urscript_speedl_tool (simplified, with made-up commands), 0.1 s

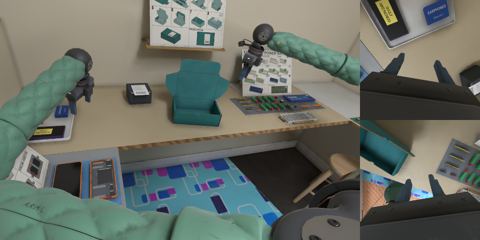R 367 368 996, -11 99 7, 62 2 79, 44. L -341 484 750, -15 97 20, 30 -15 94, 77. Base. Camera 600, 7 56 83, 99 -13 0

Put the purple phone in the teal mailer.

right: speedl(in_tool([0.000, 0.000, 0.000, 0.00, 0.00, 0.00]), a=5)
right: rq_move(152)
left: speedl(in_tool([0.180, -0.139, 0.013, 0.21, -0.18, -0.61]), a=5)
left: rq_move(76)
set_base([0.000, 0.000, 0.00])
